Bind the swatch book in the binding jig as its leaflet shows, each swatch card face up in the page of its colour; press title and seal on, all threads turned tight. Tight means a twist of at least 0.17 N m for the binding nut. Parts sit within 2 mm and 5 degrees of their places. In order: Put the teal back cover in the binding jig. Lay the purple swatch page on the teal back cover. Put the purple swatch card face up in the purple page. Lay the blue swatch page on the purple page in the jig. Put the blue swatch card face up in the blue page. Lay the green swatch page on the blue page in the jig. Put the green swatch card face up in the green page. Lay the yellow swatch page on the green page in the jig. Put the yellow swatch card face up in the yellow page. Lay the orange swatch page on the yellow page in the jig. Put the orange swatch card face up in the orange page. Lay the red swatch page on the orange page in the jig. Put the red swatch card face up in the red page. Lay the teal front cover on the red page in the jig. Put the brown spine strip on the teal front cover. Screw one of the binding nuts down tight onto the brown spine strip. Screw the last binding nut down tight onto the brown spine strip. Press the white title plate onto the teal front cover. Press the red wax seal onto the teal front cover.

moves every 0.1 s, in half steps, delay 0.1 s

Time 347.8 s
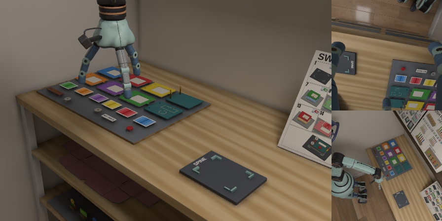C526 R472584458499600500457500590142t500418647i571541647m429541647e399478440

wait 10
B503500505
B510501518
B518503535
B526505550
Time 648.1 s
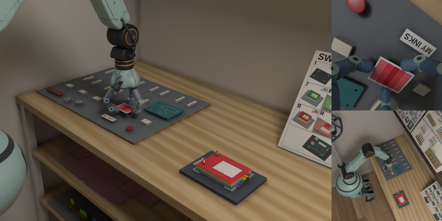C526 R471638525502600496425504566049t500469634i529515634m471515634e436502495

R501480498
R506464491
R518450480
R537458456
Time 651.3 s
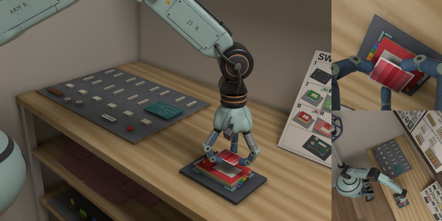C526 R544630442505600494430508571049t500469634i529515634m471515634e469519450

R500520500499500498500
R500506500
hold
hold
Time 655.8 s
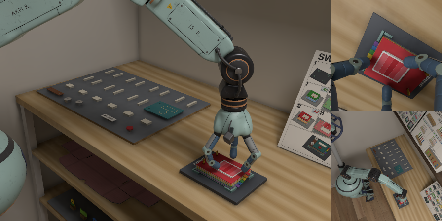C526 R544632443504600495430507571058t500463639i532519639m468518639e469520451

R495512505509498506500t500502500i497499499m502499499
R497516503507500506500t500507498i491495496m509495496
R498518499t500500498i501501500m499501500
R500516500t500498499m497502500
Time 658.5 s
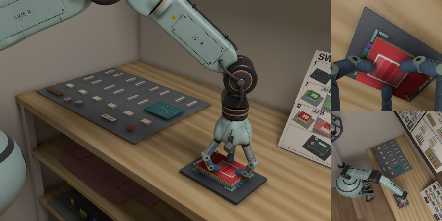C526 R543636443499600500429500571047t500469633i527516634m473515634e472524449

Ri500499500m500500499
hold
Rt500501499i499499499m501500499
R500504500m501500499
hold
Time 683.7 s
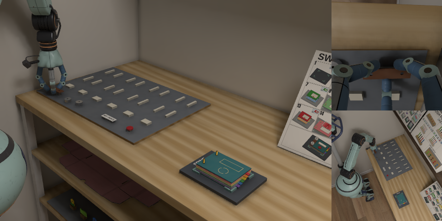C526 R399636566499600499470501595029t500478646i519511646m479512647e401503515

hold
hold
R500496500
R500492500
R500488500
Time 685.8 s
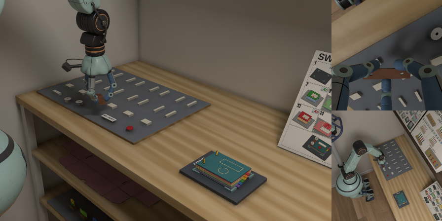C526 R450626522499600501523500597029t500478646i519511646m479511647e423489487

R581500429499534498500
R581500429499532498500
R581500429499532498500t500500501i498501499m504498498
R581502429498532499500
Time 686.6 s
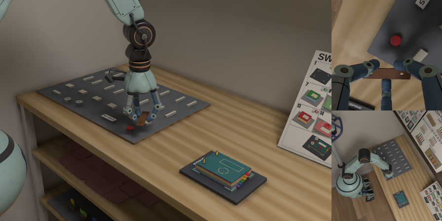C526 R487626491500600500567500574030t500478647i519511646m479511646e440492474

R581500429499534498500
R581500429499532498500
R581500431499532498500
R581500429499532498500
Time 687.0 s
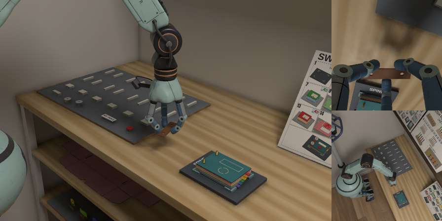C526 R505626476501600500584499555030t500478646i519512646m479512646e449497467

R579502430499532498500
R571502436499528498500
R563500444498522499500
R549500457498516499500
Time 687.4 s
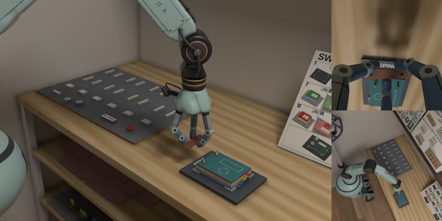C526 R522626461502600499594499534030t500478646i519512646m479512646e458504459

R535500470499512498500
R519500484i499500500
R505500495
hold
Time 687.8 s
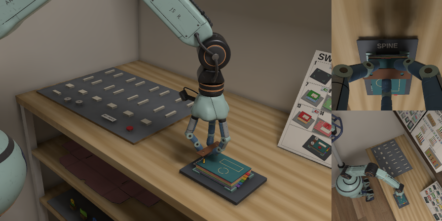C526 R530626454502600498597499525030t500478646i519512646m479512646e462509456

hold
hold
R501512502502500501500
R503524505504500501500
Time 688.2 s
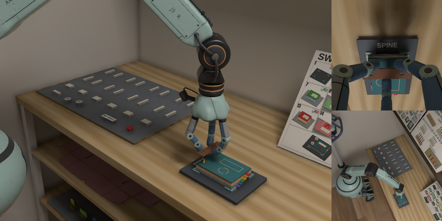C526 R531627454502600498597498525030t500478646i520511646m479512646e462509456

R503526503
R502522501502498501500
R502514501
hold
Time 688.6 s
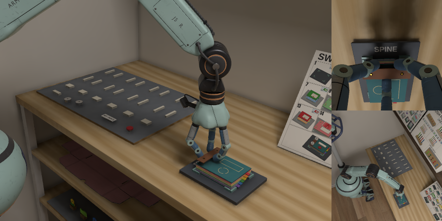C526 R531632455501600500597499526030t500478646i520511646m479512646e464512456

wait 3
Ri499500500m502499499
Ri499500500m501500500
Rt500498500i502501500m498501500
Rt500495500i504503500m496502500
Rt500492500i507504500m494503500
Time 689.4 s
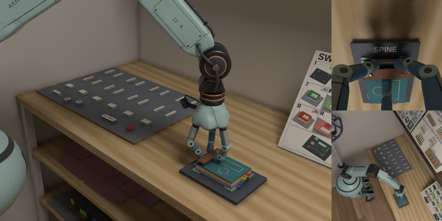C526 R531632455501600500597499526031t500478646i520511646m478512646e464513456

hold
Rm497502500
hold
Rt500499501
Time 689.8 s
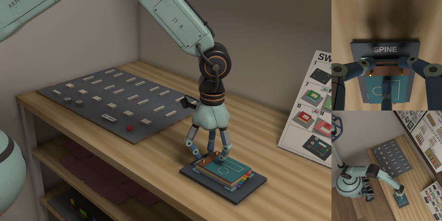C526 R531632455501600500597499526045t500470646i527515646m473515646e464513456

hold
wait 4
R498484501t500504500i496498500m504498500
R492468506500498500500
R478468521500488500500t500501500i499500500m501499500
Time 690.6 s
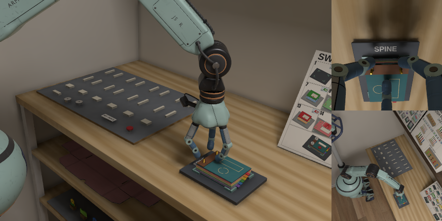C526 R531630455501600500597499526043t500471647i526514646m474515646e464512456

R461480537499478502500t500507498i492496498m507496498
R448490548499472502500t500501500i499500500m501500500
R440496554500468500500t500506498i493496498m507496498
R437500557500466500500t500498501i502501501m498501501
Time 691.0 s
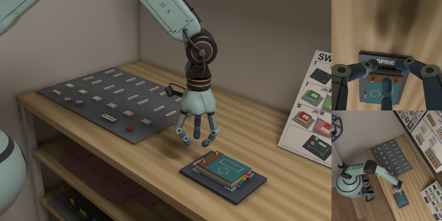C526 R521626463501600500591499542033t500475646i521512646m479512646e458505459

R436500559499464502500
R437500557499464502500
R437500557499466502500
R434502559499466502500
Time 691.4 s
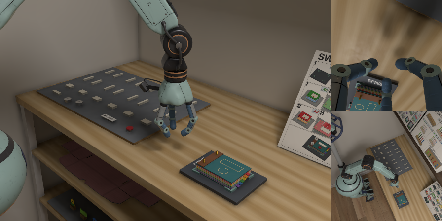C526 R507626476501600500576499565036t500474647i522513646m477513646e450499466

R434502559499466502500
R437502557501464502500
R437504557501466502500
R437504557500466500500
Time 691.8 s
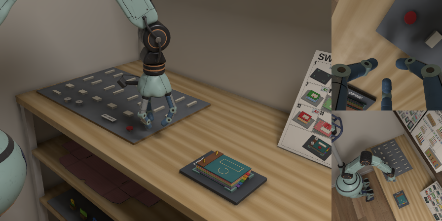C526 R493626488500600500556500583036t500474647i522513646m477513646e444495472

R437504557500466500500
R437506557501466502500
R437506557501466502500
R437506557499466502500
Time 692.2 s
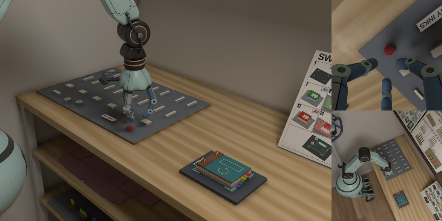C526 R479628501500600500533500594036t500474647i522513646m477513646e437492478

R437506557500466500500
R436506559502464501500
R437504557501466502500
R435506557499466502500
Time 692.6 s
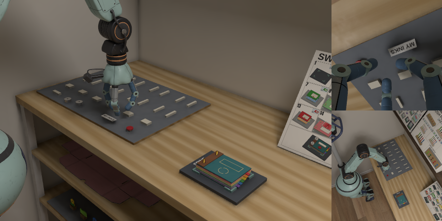C526 R464629513500600500507500600037t500474647i522513646m477513646e431491484

R437506556500466500500
R443506551502468501500
R451504545501474502500
R461502535499480502500
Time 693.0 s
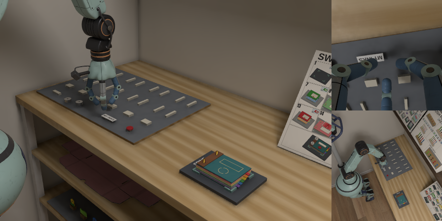C526 R451630525500600500482500598037t500474647i522513646m477513646e425492490

R472502526500484500500
R486502513
hold
R500500500
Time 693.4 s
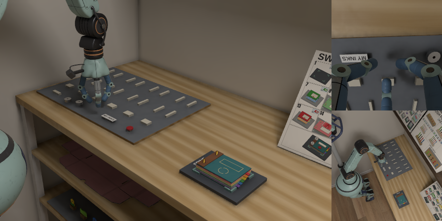C526 R446630529500600499473501596037t500474647i522513646m477513646e423492493

hold
hold
R489500509499498502500
R473500522499496502500
R458500534500494500500
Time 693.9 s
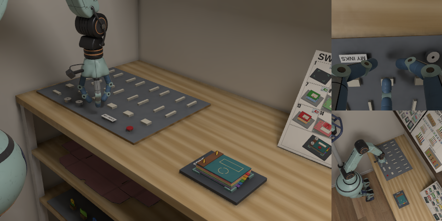C526 R445630530500600499473501596037t500474647i522513646m477513646e422492494

R447500542500494500500
R444500545500494500500
R447502544501492502500
R455502535501494502500
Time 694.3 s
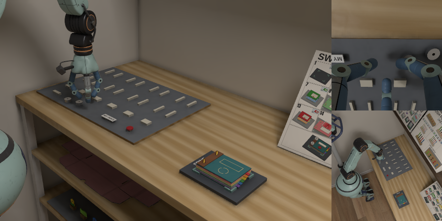C526 R435630538500600499469501595037t500474647i522513646m477513646e417493498

R466500526500496500500
R484498514
R495500505
hold
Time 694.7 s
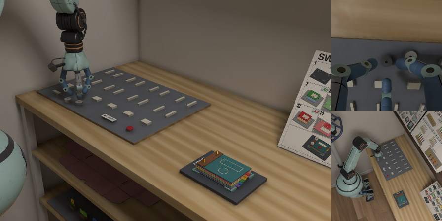C526 R427630544500600499465501594037t500474647i522513646m477513646e414494501

hold
hold
R502516501
R502530499
R501534498
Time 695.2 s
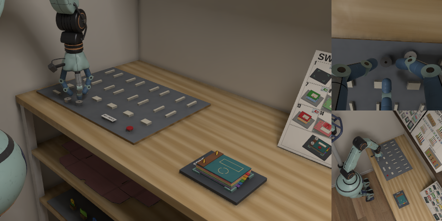C526 R427632544500600499465501594037t500474647i522513646m477513646e414495502

R500528500
R500520500
R500510500
R500504500
